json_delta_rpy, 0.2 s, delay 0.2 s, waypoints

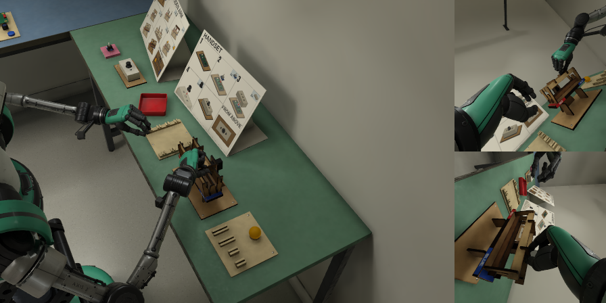R 591 -58 163, 75 4 -66, 4 99 11, 0, tips 14 37 124, 16 55 126, 6 45 66, -10 42 58, -22 41 53. L 486 186 158, 64 -53 -56, -42 37 -83, 14, tips 15 -32 124, 24 -61 126, 7 -62 126, -10 -41 66, -21 -39 59. Base. Camera 183 -857 1266, 35 56 -75, 87 -49 4

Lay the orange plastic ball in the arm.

{"right": {"position": {"x": 0.0, "y": -0.1, "z": 0.8}, "rotation": {"roll": 0.8, "pitch": -0.1, "yaw": 0.5}, "grip": 0.09, "thumb": {"thumb_x": 1.0, "thumb_y": -6.5, "thumb_z": -0.1}, "index": {"index_x": -1.0, "index_y": 8.6, "index_z": -0.1}, "middle": {"middle_x": 0.0, "middle_y": 0.0, "middle_z": 2.0}, "ring": {"ring_x": 0.0, "ring_y": 0.0, "ring_z": 3.0}, "little": {"little_x": 0.0, "little_y": 0.0, "little_z": 2.0}}, "left": {"position": {"x": 0.3, "y": -0.3, "z": 0.4}, "grip": 0.14, "thumb": {"thumb_x": 0.0, "thumb_y": 0.1, "thumb_z": 0.0}, "ring": {"ring_x": -0.1, "ring_y": 0.1, "ring_z": -0.7}, "little": {"little_x": 0.6, "little_y": 0.0, "little_z": -1.6}}, "base": {"forward": 0.1, "left": -0.5, "turn_left": 0.0}}
